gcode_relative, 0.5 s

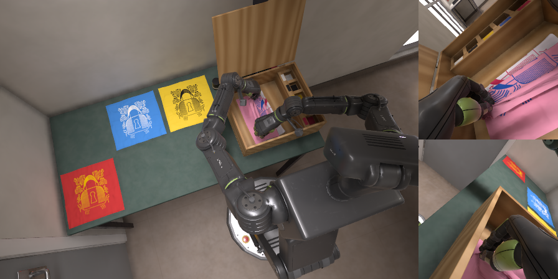R 349 0 53, 1 1 -100, -3 100 1, 0, tips 16 41 124, 22 49 125, 6 49 126, -12 47 122, -28 49 109. L 544 -23 49, -1 -1 -100, 0 100 -1, 0, tips 15 -58 121, 22 -66 126, 3 -62 124, -13 -59 121, -27 -60 109. Base. Camera 31 329 1194, 32 -8 -95, -33 -94 -3

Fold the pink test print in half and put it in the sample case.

T1 G91 G1 X1.0 Y10.1 Z-12.9
T2 G91 G1 X-0.5 Y6.9 Z-10.5
